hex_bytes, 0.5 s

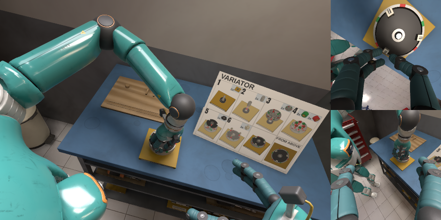R 158 357 119, -59 50 64, 76 5 65, 126, tips 0 -75 146, 12 74 147, -12 74 147. L 72 590 338, -10 99 4, 94 8 33, 10, tips 0 15 145, 12 -16 147, -12 -9 145. Base. Camera 687, 10 75 66, 99 -14 0

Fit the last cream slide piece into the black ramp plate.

8008008008008008000008008008008008008008008008008047F5776800800800E778008008008008008008007F3808800800800
